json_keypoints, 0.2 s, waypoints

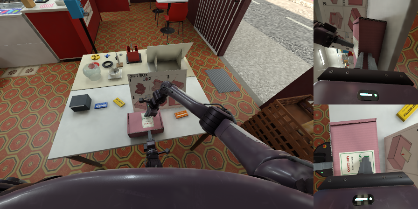R 525 71 95, -5 42 -91, 99 16 2, 0. L 400 47 61, 94 16 -30, -30 -5 -95, 13. Base. Head 0 55. Camera 126 0 795, 57 0 -82, 0 -100 0
{"right": {"points": [530.5, 21.0, 204.1, 514.7, 69.6, 95.1, 534.4, 72.8, 95.5]}, "left": {"points": [287.0, 27.6, 97.0, 394.9, 45.8, 45.0, 404.8, 47.3, 76.5]}, "base": [0.0, 0.0, 0.000], "head": [-0.001, 0.960]}

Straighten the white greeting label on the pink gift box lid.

{"right": {"points": [521.3, 19.1, 201.3, 504.4, 67.5, 92.3, 525.2, 71.0, 92.6]}, "left": {"points": [288.0, 27.8, 96.9, 395.7, 46.1, 44.8, 405.7, 47.6, 76.2]}, "base": [0.0, -0.1, 0.000], "head": [-0.003, 0.960]}
